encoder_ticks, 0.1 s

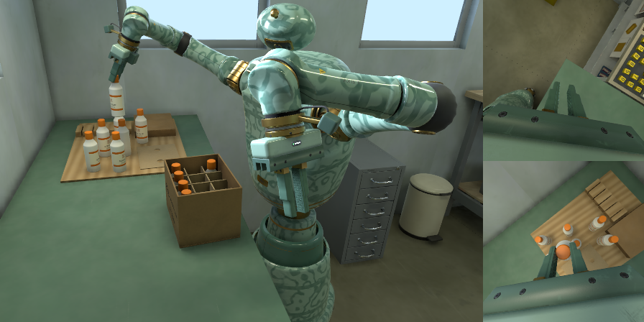R joints 143 69 -106 107 -141 127 -151, 495 -436 320, 34 -30 -89, -67 -74 -1, 25. L joints 156 64 -130 97 146 -138 164, 457 487 294, -1 35 -94, 100 0 -1, 16. Torso joints 261. Base. Camera 819 862 617, -50 -75 -43, -84 54 4
3679,2831,838,3262,439,3498,330,25,3821,2782,570,3148,3704,480,3911,16,261,0,0,2048

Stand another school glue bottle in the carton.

3662,2791,880,3325,489,3488,367,0,3821,2782,570,3148,3704,480,3911,16,261,0,0,2048
